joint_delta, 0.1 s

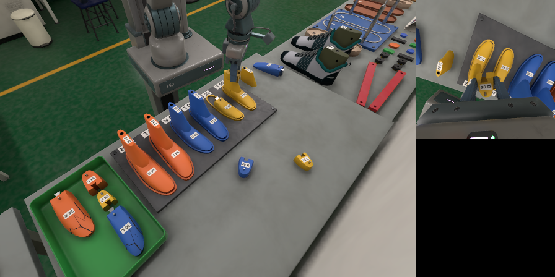R joints 10 7 26 132 -4 42 -17, 391 88 118, 1 0 -100, 59 -81 0, 38. Torso joints 514. Base. Camera 830 -324 563, -49 33 -81, 57 82 -1

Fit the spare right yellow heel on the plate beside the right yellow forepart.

R527484454552512465606490 B500500500
